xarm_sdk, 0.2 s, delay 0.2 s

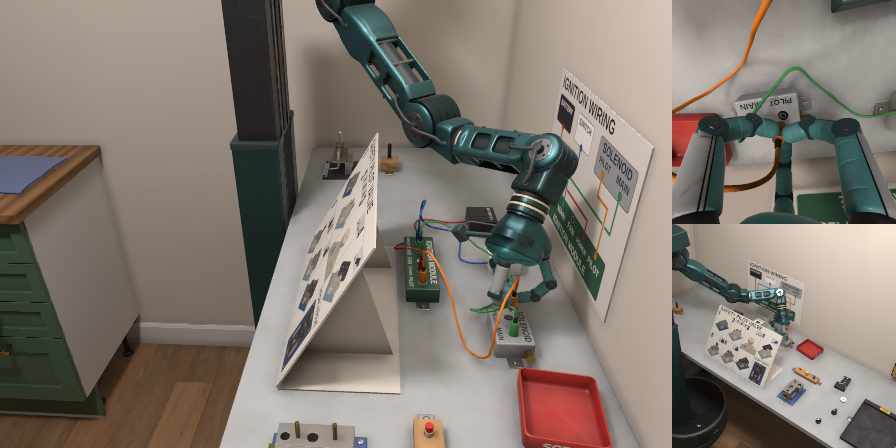R 381 -477 918, 1 -3 -100, 64 77 -2, 8, tips 0 -15 137, 6 4 134, -13 8 138. Base. Camera 161 -1221 1490, -8 86 -50, 100 8 -3
arm.set_servo_cartesian([381.4, -476.9, 918.1, -179.0, 1.6, 140.2])
arm.set_gripper_position(47)
arm.move_thumb(0.0, -14.5, 137.4)
arm.move_index(6.1, 3.5, 134.0)
arm.move_middle(-13.4, 7.7, 138.1)
base.move(0.0, 0.0, 0.0)

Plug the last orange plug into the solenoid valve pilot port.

arm.set_servo_cartesian([382.2, -476.5, 900.4, -179.0, 1.6, 140.2])
arm.set_gripper_position(0)
arm.move_thumb(0.0, -8.4, 133.3)
arm.move_index(4.1, 2.5, 132.6)
arm.move_middle(-4.4, 2.8, 131.9)
